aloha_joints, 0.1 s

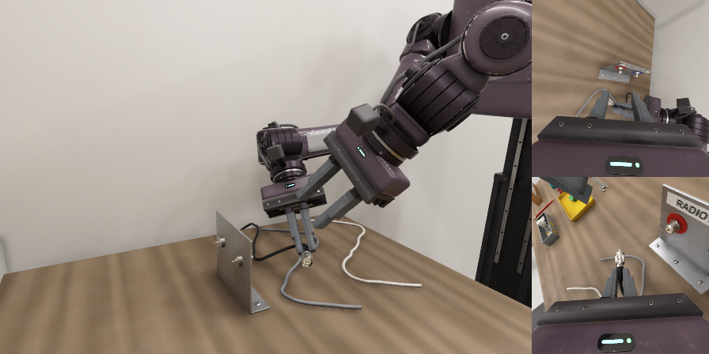R joints 35 -9 8 54 -80 -58 21, 580 36 869, 9 69 -72, 85 -42 -30, 9. L joints 97 47 -114 97 -29 0 153, 612 109 969, 45 -49 -75, 7 -82 57, 40. Torso joints 761. Camera 861 511 1133, -38 -89 -25, -92 39 2
[1.687, 0.827, -1.993, 1.697, -0.500, 0.000, 2.663, 0.37, 0.617, -0.165, 0.146, 0.949, -1.399, -1.016, 0.362, 0.08, 0.761]

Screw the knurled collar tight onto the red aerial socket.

[1.688, 0.816, -1.993, 1.690, -0.508, -0.001, 2.667, 0.37, 0.594, -0.175, 0.161, 0.979, -1.386, -1.014, 0.399, 0.00, 0.761]
